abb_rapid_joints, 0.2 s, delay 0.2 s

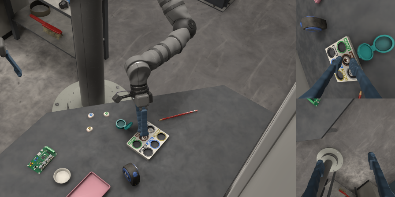R joints 90 57 -85 105 130 -116 76, 509 -307 995, 0 0 -100, 19 -98 0, 124. L joints 49 31 -55 91 58 -97 -5, 676 211 838, 53 9 -85, -83 -15 -53, 21. Camera 1432 63 2048, -60 12 -79, 10 99 7
T_ROB_R: MoveAbsJ [89.8,57.3,-85.3,105.2,129.7,-115.9,75.6], vmax, fine, tool0;
T_ROB_R: g_MoveTo 124.0;
T_ROB_L: MoveAbsJ [48.6,31.4,-55.1,91.2,58.3,-96.6,-4.6], vmax, fine, tool0;
T_ROB_L: g_MoveTo 20.8;

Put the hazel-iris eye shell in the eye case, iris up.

T_ROB_L: MoveAbsJ [50.0,30.8,-54.3,91.1,61.6,-100.9,-2.0], vmax, fine, tool0;
